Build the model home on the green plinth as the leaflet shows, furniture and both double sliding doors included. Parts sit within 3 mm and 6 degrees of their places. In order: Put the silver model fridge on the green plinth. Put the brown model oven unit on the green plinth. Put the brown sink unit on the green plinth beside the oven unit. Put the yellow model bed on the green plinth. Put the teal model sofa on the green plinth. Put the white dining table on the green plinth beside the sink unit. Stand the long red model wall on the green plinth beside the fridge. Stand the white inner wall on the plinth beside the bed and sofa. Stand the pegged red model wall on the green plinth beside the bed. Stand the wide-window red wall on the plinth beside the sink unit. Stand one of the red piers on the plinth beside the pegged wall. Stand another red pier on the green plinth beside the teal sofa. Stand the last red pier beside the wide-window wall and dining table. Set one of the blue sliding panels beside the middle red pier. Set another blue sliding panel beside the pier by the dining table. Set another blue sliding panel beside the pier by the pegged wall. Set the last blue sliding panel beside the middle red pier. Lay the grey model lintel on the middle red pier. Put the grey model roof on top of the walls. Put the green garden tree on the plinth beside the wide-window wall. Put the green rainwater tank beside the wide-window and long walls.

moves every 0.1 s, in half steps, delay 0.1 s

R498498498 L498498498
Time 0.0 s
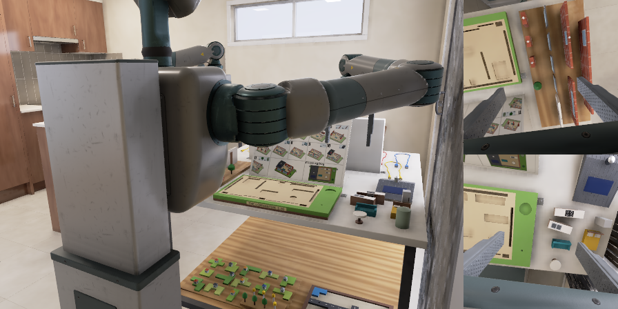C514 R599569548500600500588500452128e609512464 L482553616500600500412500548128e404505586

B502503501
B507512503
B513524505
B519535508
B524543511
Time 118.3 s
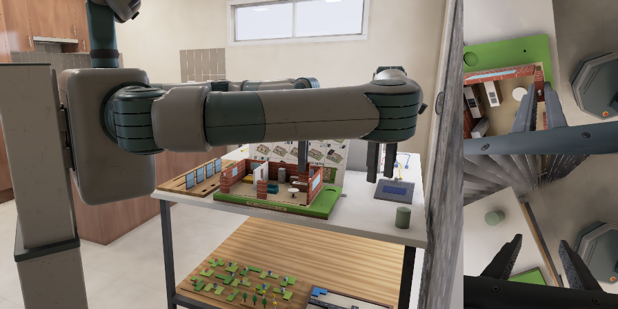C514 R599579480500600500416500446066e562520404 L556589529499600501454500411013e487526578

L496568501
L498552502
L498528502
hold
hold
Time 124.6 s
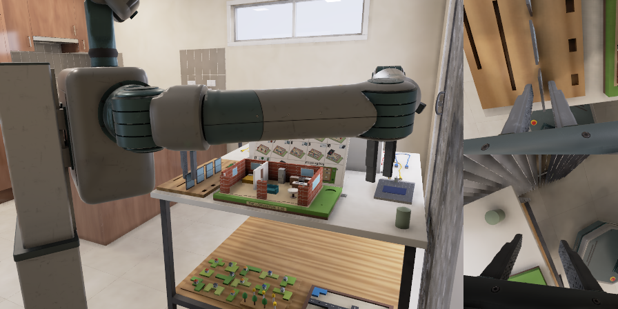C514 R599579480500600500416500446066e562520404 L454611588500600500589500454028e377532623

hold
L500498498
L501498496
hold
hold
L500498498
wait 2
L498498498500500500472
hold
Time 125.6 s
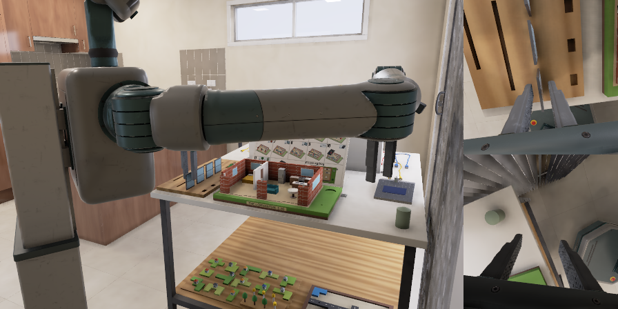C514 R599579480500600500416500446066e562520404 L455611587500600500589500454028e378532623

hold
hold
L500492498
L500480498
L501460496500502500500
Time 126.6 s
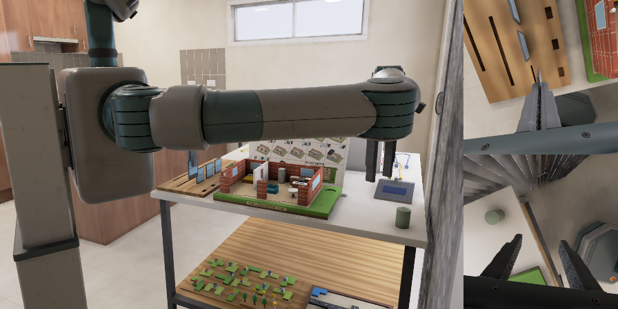C514 R599579480500600499416500446066e562520404 L460594585501600500581500442003e382529624

Re501502504 L605432438500584500500e653476500
L612448434500590500500e656480491
L617466430500594500500e656490481
L621480429500596498500
L619500431500596498500
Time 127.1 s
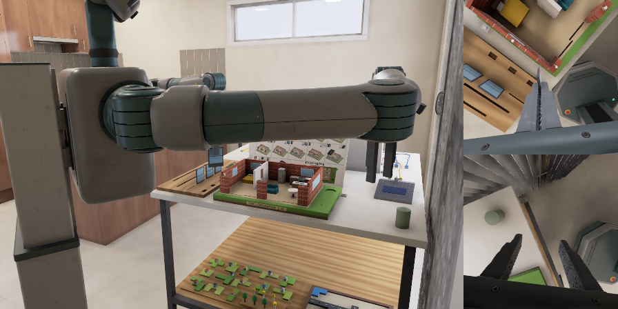C514 R599579480500600499416500446066e562521404 L485581571499600500526500403003e416524623

L617524432500594498500
L603552440498584498500
L587580451498568498500
L559590466500548498500
L532582482500528498500
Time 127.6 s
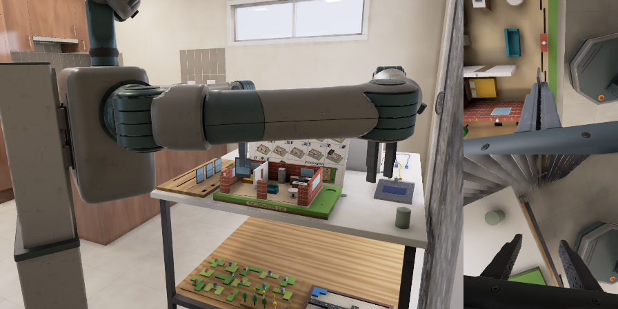C514 R599579480500600500416500446066e562520404 L509591557499600500461500408003e444529614

L512556492
L500530498
hold
hold
hold
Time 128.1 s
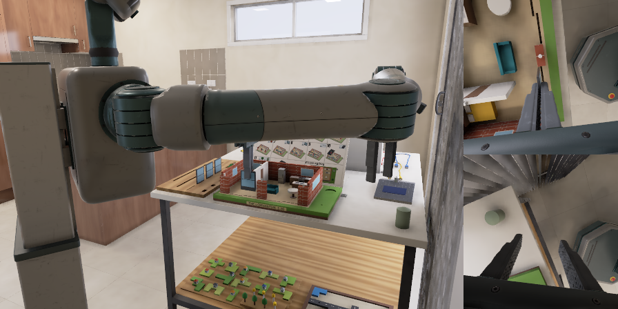C514 R599579480500600500416500446066e562520404 L512601556500600500454500411003e448536611

hold
hold
hold
L496498501
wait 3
L499506494494500489500e480504510
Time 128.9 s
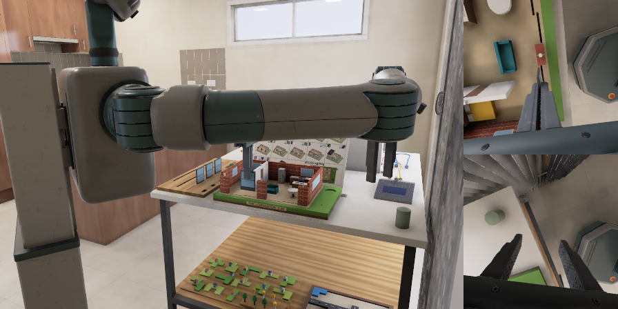C514 R599579480500600500416500446066e562520404 L512601556500600500454500411003e448536612

L502514488488500477500
L500518488490500480500
L499514494494500489500
L501512496
L500512498
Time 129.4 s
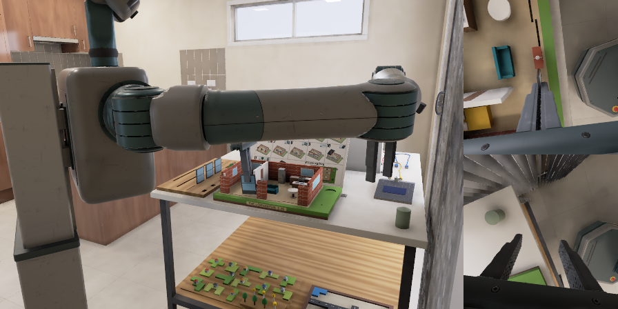C514 R599579480500600500416500446066e562520404 L512604554511599495454500411003e442539614

L498508500
L496504501
L494500501
L494500501
L496504501503500505500
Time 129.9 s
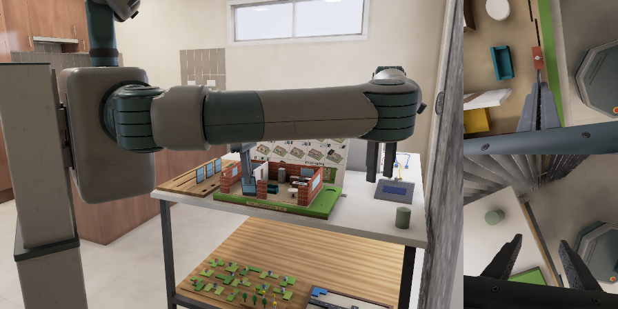C514 R599579480500600500416500446066e562520404 L512606554511599494454500411003e441540614

L498508500504500509500
L500510498508500514500
L503510496509500518500
L503508496507500516500
L500506498506500509500
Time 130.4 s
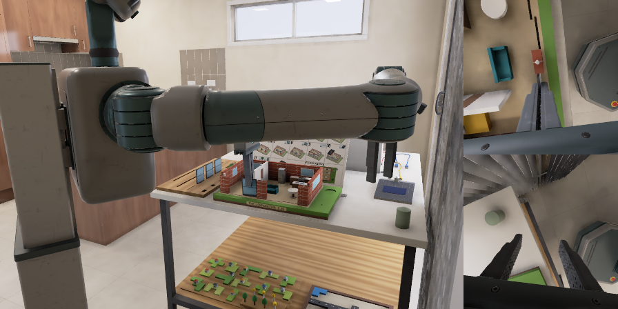C514 R599579480500600500416500446066e562520404 L513608554503600498454500411003e446540612

L498504500
hold
hold
L498500502500500502500
hold
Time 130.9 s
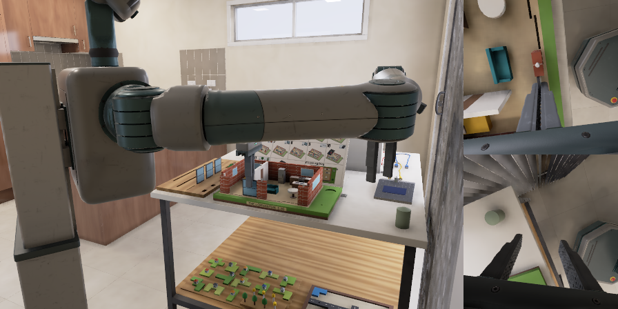C514 R599579480500600500416500446066e562520404 L513608554501600500454500411003e449540610

hold
L496500499500500500525
hold
hold
hold
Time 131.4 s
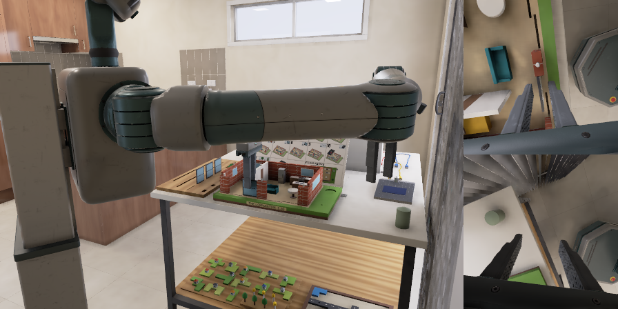C514 R599579480500600500416500446066e562520404 L513609554500600499454500411028e449540610

L498494500
L498474500
L498450502500498500500
L488430510500490500500
L475422524500478500500
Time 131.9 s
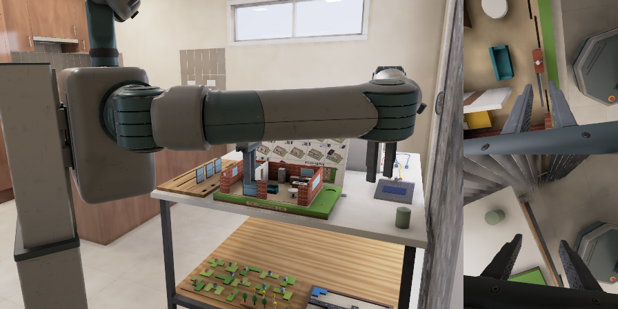C514 R599579480500600500416500446066e562520404 L513603554500600499455500411028e449538610

L448430549500456500500
L425446575500434500500
L409466593500420500500
L404480598500414502500e371484547
L402490598500414502500
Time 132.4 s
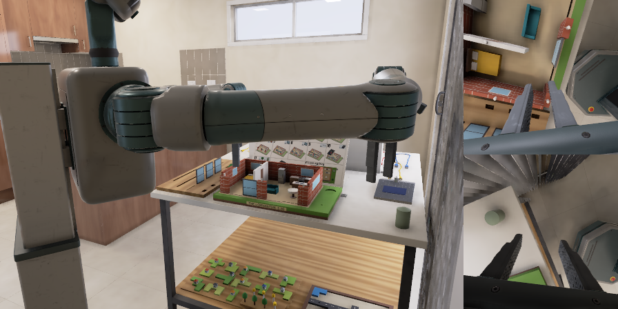C514 R599579480500600500416500446066e562520404 L499591568501600500497500400028e434531618

L402498598500414502500
L403504596502414502500
L402512598502414502500
L405520596502414500500
L409532593500418500500
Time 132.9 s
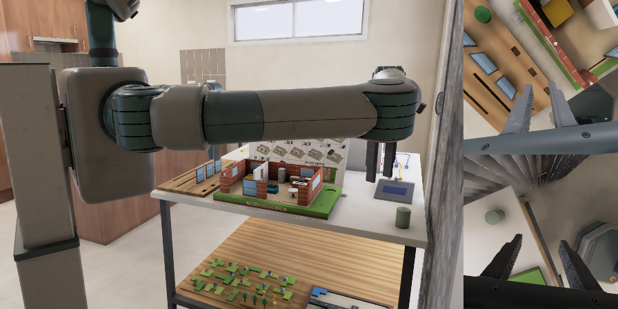C514 R599579480500600500416500446066e562520404 L477592591500600500561500421028e402529625

L423544575500432500500
L443556556500450500500
L468560531502472500500
L486558512e496510497
L498550500
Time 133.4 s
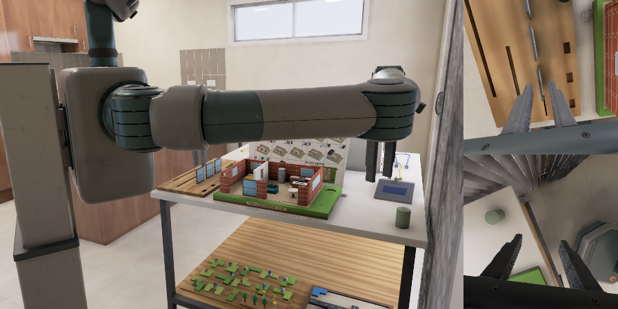C514 R599579480500600500416500446066e562521404 L463603605501600500588499453028e380531623

L500542498
L498528498500500500500
hold
hold
hold
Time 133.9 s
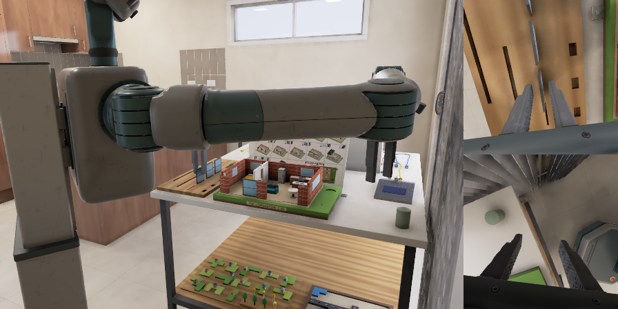C514 R599579480500600499416500446066e562520404 L463611605500600500589500454028e380533623

hold
hold
L501496496
L501496494
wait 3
L500498498500500500472
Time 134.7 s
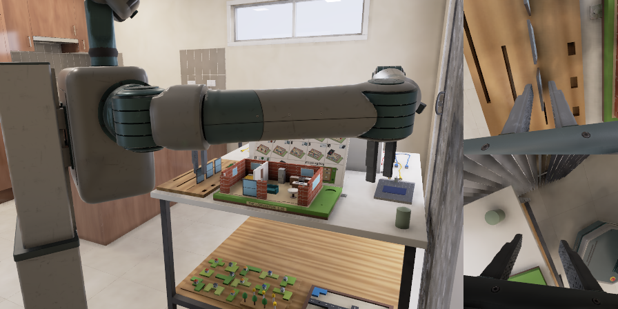C514 R599579480500600500416500446066e562520404 L464611604500600500589500454028e381533623

hold
hold
hold
L500496498
L500486498
L500470498
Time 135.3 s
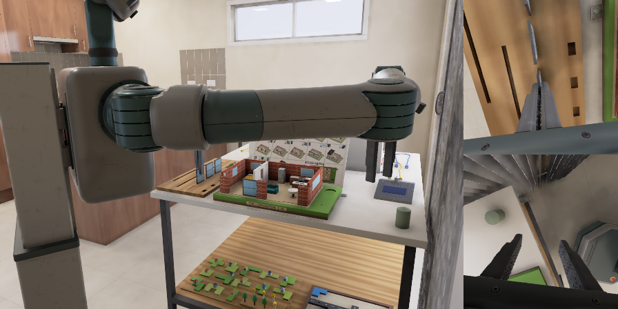C514 R599579480500600499416500446066e562520404 L464611604500600500589500454003e381533623

L503444494500502498500
L510420488500506498500
L532404469500518500500
L558398450500532502500
L580408432500546502500e619478508
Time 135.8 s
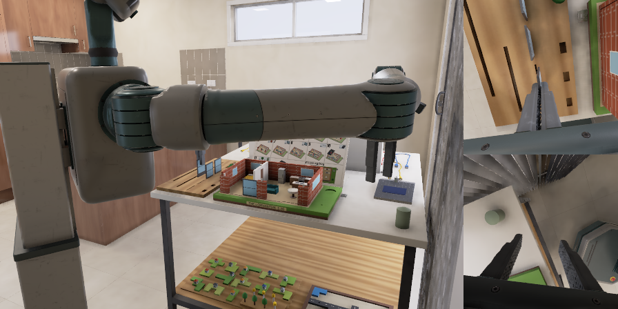C514 R599579480500600499416500446066e562520404 L466598603501600500587499450003e383530624

L594422420500554500500e636480501
L604440414500558500500e648480493
L607452408500560500500e649484485
L609466407500560500500
L611474405500562498500
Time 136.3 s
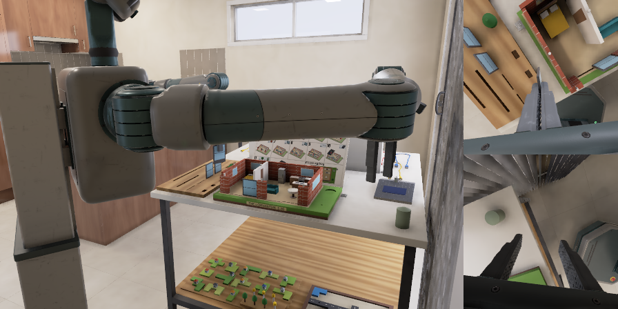C514 R599579480500600499416500446066e562520404 L487581585499600500559500419003e413525624

L611482405500562498500
L612490403500564498500
L612496403500564498500
L613504405500562498500
L611514405500562498500e622502423
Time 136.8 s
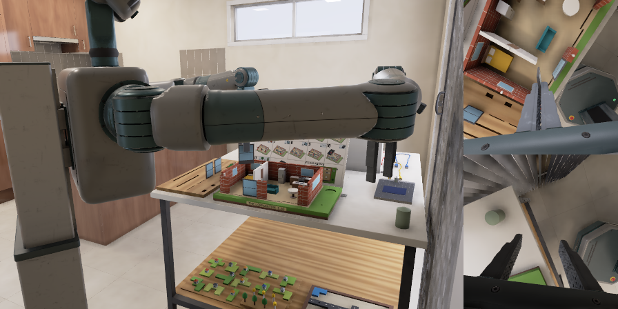C514 R599579480500600499416500446066e562520404 L514578564499600500513500401003e446524613

L611524407498562498500
L606538410498560498500
L599554419498556498500
L575576437500542498500
L551590459501528496500
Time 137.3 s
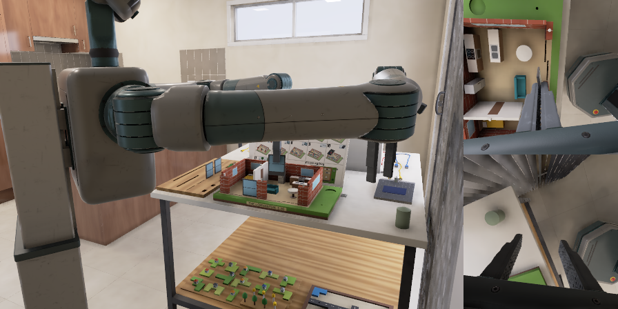C514 R599579480500600500416500446066e562520404 L539585543499600500466499406003e472526595

L524580480501514496500
L507560495
L498532502
hold
hold
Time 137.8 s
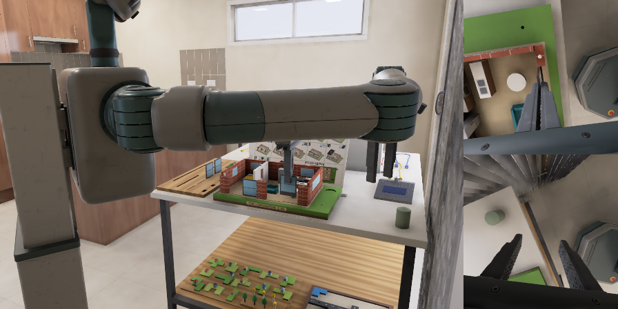C514 R599579480500600500416500446066e562520404 L546600538500600500454500411003e477535588

hold
L498498502
hold
L497498504
L495498505
hold
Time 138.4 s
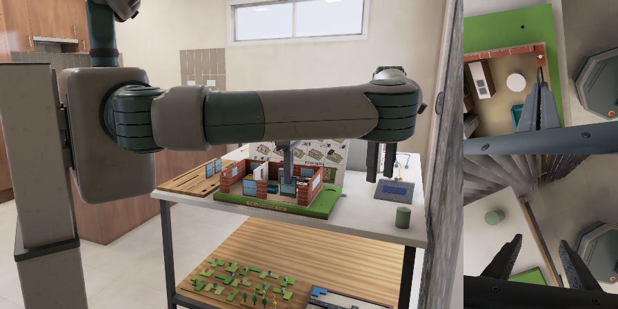C514 R599579480500600500416500446066e562520404 L546601538500600500454500411003e477535589

hold
hold
L499508494494500489500
L502516488488500479500
L500518490489500482500
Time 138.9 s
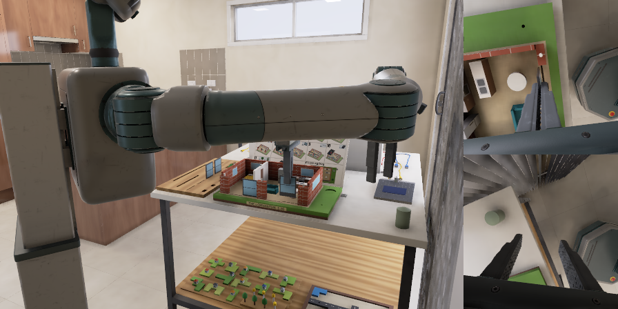C514 R599579480500600500416500446066e562520404 L546601538502600500454500411003e476536590

L499514496
L498512498
L498512498
L498508500
L496504501
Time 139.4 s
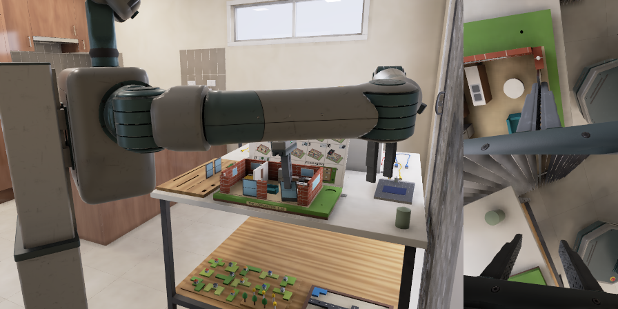C514 R599579480500600500416500446066e562520404 L546605537510599495454500411003e472540593

L493502503
hold
L496502501502500502500
L498506502505500507500
L500510500508500514500
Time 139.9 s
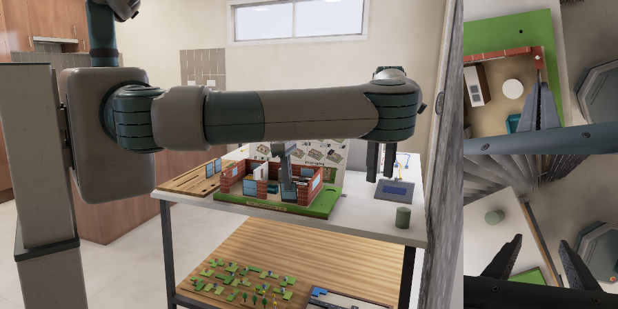C514 R599579480500600500416500446066e562520404 L546606537510599495454500411003e472541593

L502510498509500516500
L502508498508500514500
L500506498504500509500
hold
hold
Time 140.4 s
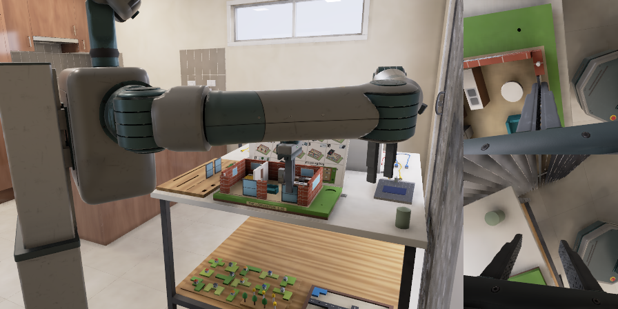C514 R599579480500600500416500446066e562520404 L547608536501600499454500411003e478540587

hold
hold
L498502502500500500525
hold
hold
L498498500500500500500
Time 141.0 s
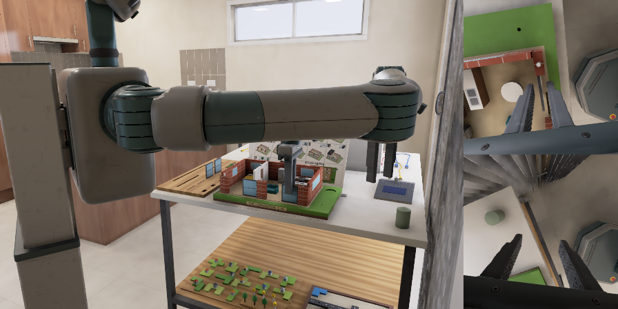C514 R599579480500600500416500446066e562520404 L547609536500600500454500411028e478540587

L496484499
L496460499
L493436505500498500500
L485422515500492500500
L466426540500480500500
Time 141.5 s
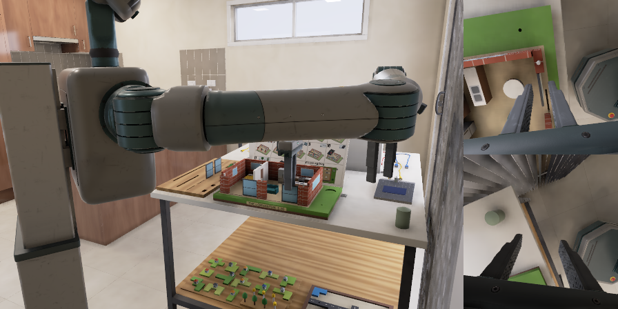C514 R599579480500600500416500446066e562520404 L547603536500600500454500411028e478537587

L438440570500464500500
L417458594500452500500
L407472605500446500500
L405484606500444502500
L405488606500444502500
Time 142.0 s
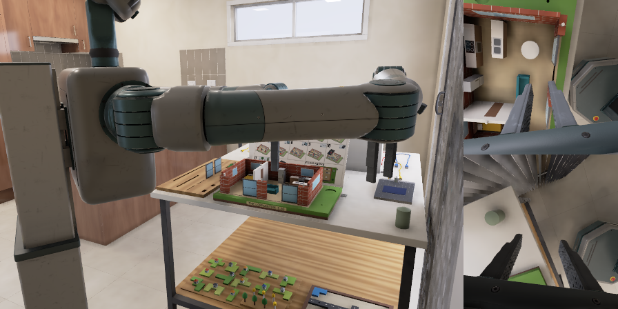C514 R599579480500600500416500446066e562520404 L534591552501600500480500402028e464531601

L407492607500444502500
L407496607500444502500
L404500608500444502500e384498554
L404502608500444500500e381494547
L407502607502444500500
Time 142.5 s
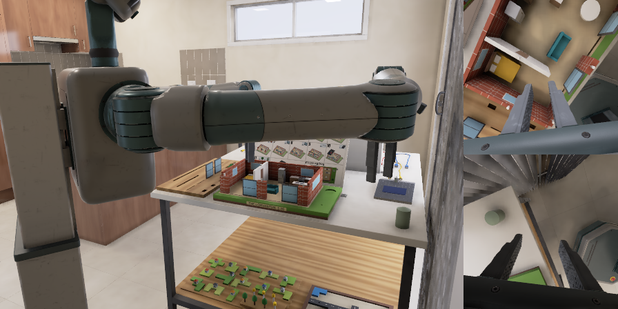C514 R599579480500600500416500446066e562520404 L513590576500600499525499403028e438531617

L407506607502444500500
L407510607500444502500
L407514607500444502500
L407518605500444500500
L407524603502446500500
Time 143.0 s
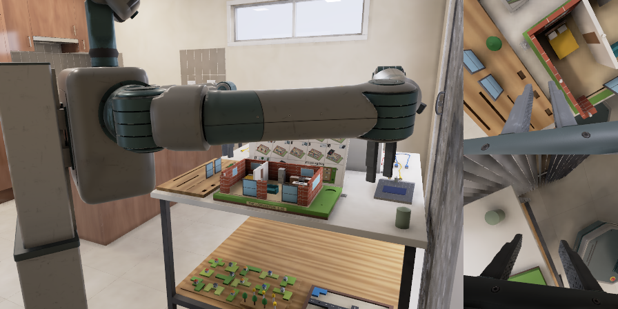C514 R599579480500600500416500446066e562521404 L491592601500600499564499423028e409530624

L415532594502450500500
L428544580502458502500
L449552556500470500500
L472556527500484500500e478508498
L490554508
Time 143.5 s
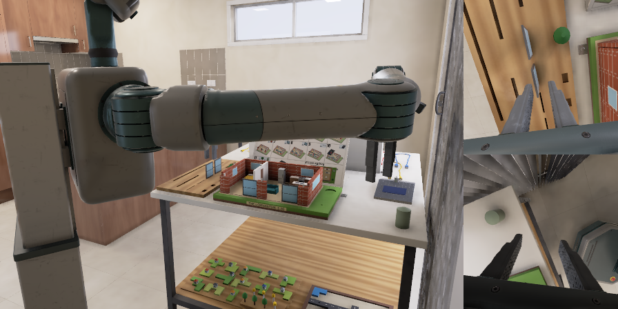C514 R599579480500600500416500446066e562521404 L474600621500600499588500452028e388532624

L500548500
L500538498
hold
L498506498
hold
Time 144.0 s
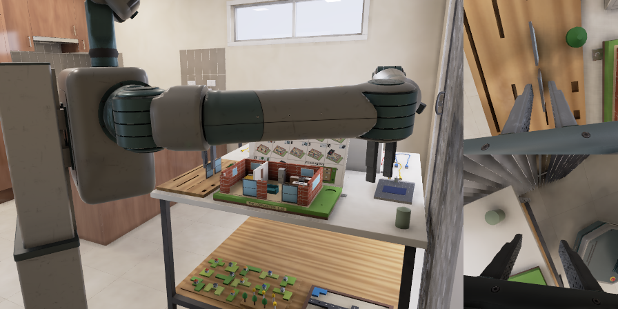C514 R599579480500600499416500446066e562521404 L472611622500600499589500454028e387534624

hold
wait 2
L501496494
L501496492
hold
hold
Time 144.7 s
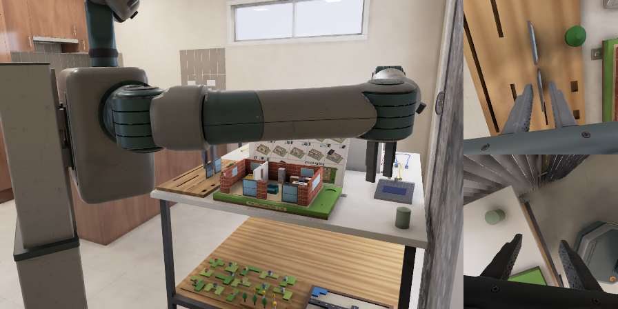C514 R599579480500600499416500446066e562521404 L473611622500600500589500454028e388534624

hold
L498498498500500500472
hold
hold
hold
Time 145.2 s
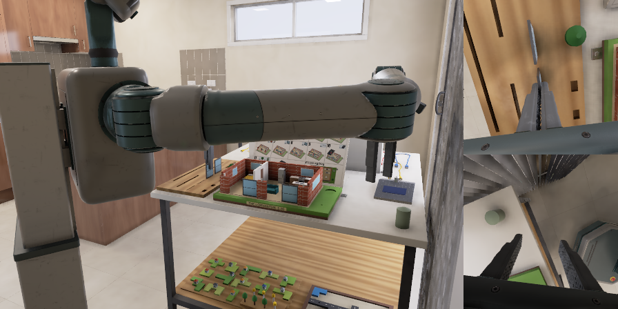C514 R599579480500600499416500446066e562521404 L473611622500600500589500454003e388534624

L500494498
L500484498
L501470496
L501448492500504500500
L508430479500512500500
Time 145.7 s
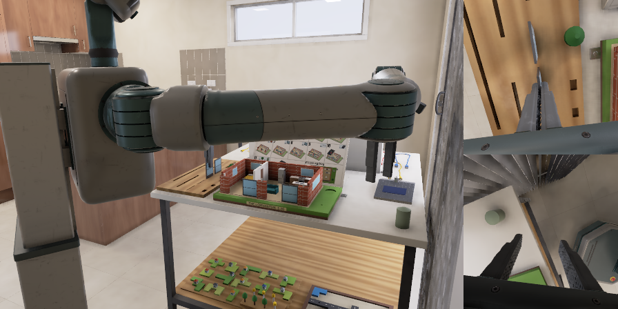C514 R599579480500600499416500446066e562521404 L473608622500600500589500454003e388533624

L519418453500530500500
L531416424500550500500
L541422402500566500500
L545432388500574500500e581480501
L549444381500580500500
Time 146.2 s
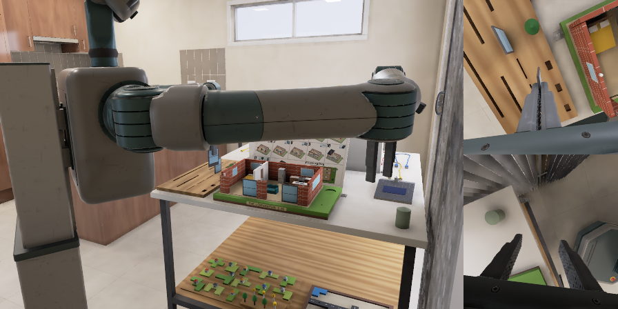C514 R599579480500600499416500446066e562521404 L479590608500600500568500427003e394530625

L551452379500582500500
L552462377500582502500
L552468375500582502500
L552476373498584500500
L552486373498586500500e615494471
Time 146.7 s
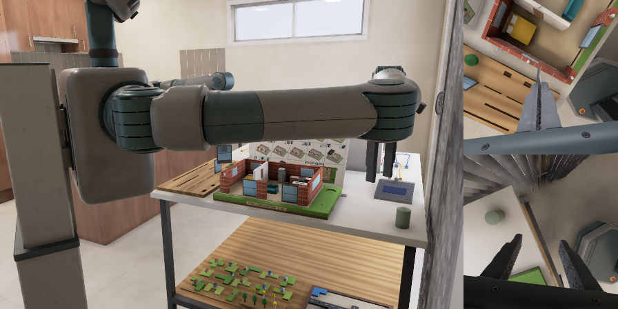C514 R599579480500600499416500446066e562521404 L491581580500600501510501401003e417526623

L552502375498584500500
L547520389500576500500
L531548422500552500500
L514568458498528500500
L503580484
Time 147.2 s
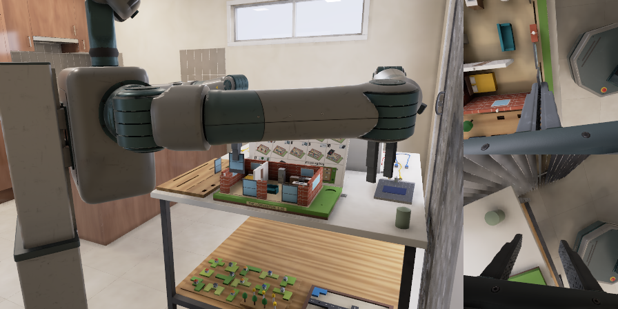C514 R599579480500600500416500446066e562520404 L502586557499600501456500410003e441528616

L499576496
L498560500
L498542500
hold
hold
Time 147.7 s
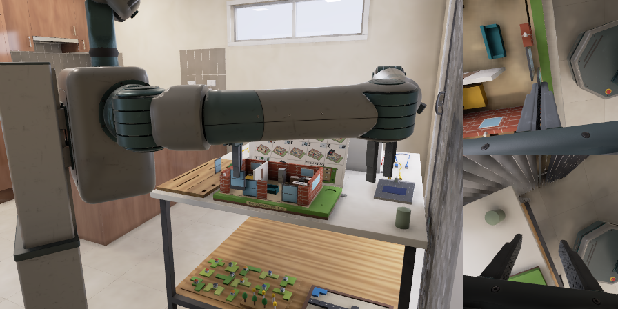C514 R599579480500600500416500446066e562520404 L502600556499600500454499411003e441537615

L498500500
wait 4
L496498499
L496498501
hold
hold
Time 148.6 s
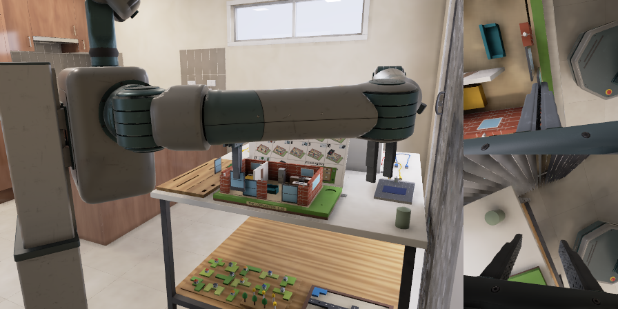C514 R599579480500600500416500446066e562520404 L502601556500600500454500411003e441538615

hold
L497506506506500511500
L494512511512500521500
L494516509511500518500
L497514504506500509500
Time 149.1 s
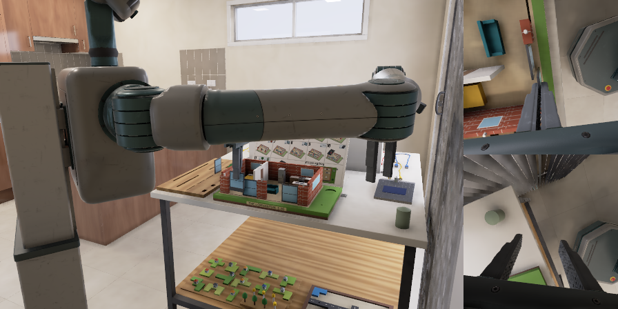C514 R599579480500600500416500446066e562520404 L501602557492600504454500411003e446538612

L498512502
L496510501
L498508500
L500506498
hold
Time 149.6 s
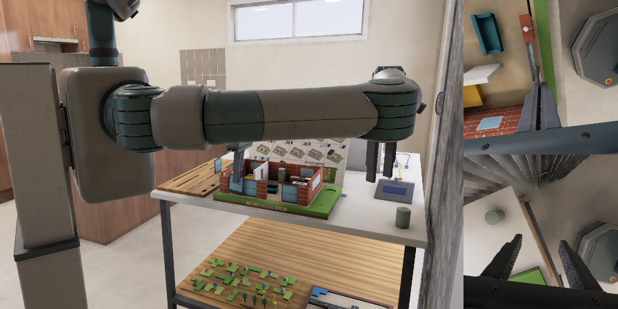C514 R599579480500600500416500446066e562520404 L501605558490599505454500411003e446539612

L503502496
L500502498499500496500
L496506499495500493500
L493508503492500486500
L491508502491500484500
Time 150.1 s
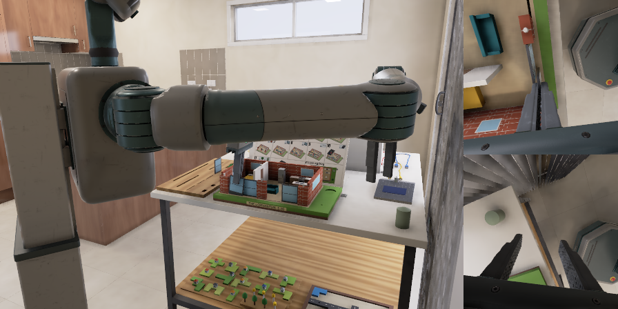C514 R599579480500600500416500446066e562520404 L501606558491599505454500411003e445540612

L491506502492500486500
L494506501496500491500
hold
hold
hold
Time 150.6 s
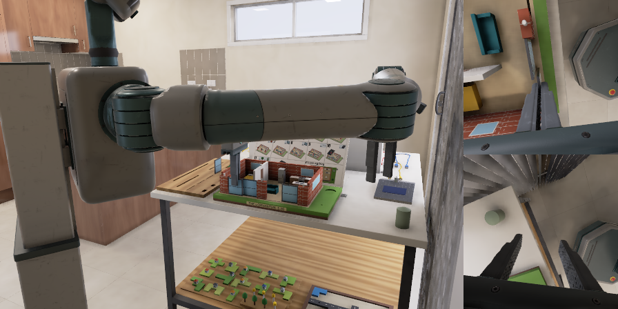C514 R599579480500600500416500446066e562520404 L500608558500600500454500411003e438542615

L498500500500500500525
hold
hold
hold
L498484500
